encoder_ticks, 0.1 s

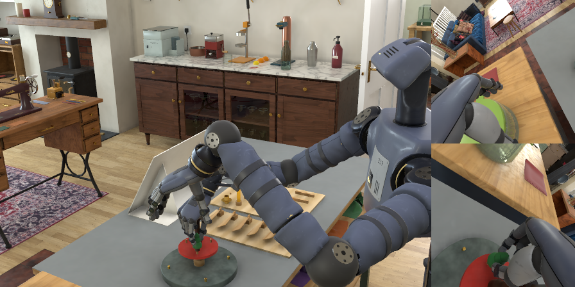R joints 47 25 -39 89 54 -75 -10, 605 -101 136, 1 0 -100, 67 74 0, 9, tips 15 29 124, 16 60 125, 6 45 63, -10 43 56, -22 42 51. L joints 80 41 -46 91 68 -93 19, 610 225 392, 0 0 -100, -94 34 0, 96, tips 15 12 123, 21 -106 124, 4 -106 125, -13 -107 122, -28 -104 102. Torso joints 778. Base. Camera 511 1236 930, 2 -94 -35, -100 -1 -3
2578,2334,1601,3059,2658,1197,1930,9,15,29,124,16,60,125,6,45,63,-10,43,56,-22,42,51,2962,2519,1528,3084,2818,990,2262,96,15,12,123,21,-106,124,4,-106,125,-13,-107,122,-28,-104,102,778,0,0,2048

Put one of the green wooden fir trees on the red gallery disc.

2568,2334,1599,3054,2654,1209,1924,0,16,42,121,17,46,120,6,44,63,-10,43,56,-22,42,51,2963,2519,1528,3085,2818,990,2262,96,15,12,123,21,-106,124,4,-106,125,-13,-107,122,-28,-104,102,778,0,0,2048
